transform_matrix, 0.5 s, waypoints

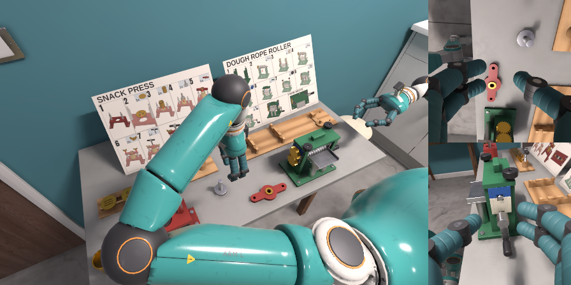R 383 -230 159, 5 97 -26, 100 -6 -4, 36, tips 0 -27 145, 12 26 147, -12 26 147. L 365 284 221, -1 0 -100, 100 0 -1, 28, tips 0 23 145, 12 -22 147, -12 -22 147. Base. Camera 54 446 726, 61 -24 -75, -41 -91 -5
right matrix: 0.055 0.997 0.051 0.383 0.253 -0.063 0.965 -0.230 0.966 -0.041 -0.255 0.159; gripper: 0.036; thumb: 0.000 -0.027 0.145; index: 0.012 0.026 0.147; middle: -0.012 0.026 0.147
left matrix: -0.001 1.000 -0.013 0.365 1.000 0.001 0.001 0.284 0.001 -0.013 -1.000 0.221; gripper: 0.028; thumb: 0.000 0.023 0.145; index: 0.012 -0.022 0.147; middle: -0.012 -0.022 0.147
base: 0.000 0.000 0.000

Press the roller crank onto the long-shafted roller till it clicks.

right matrix: 0.054 0.997 0.048 0.382 0.249 -0.061 0.967 -0.230 0.967 -0.041 -0.252 0.159; gripper: 0.037; index: 0.012 0.026 0.146; middle: -0.012 0.027 0.147
left matrix: 0.008 1.000 -0.015 0.365 1.000 -0.008 -0.006 0.283 -0.006 -0.015 -1.000 0.221; thumb: 0.000 0.024 0.145
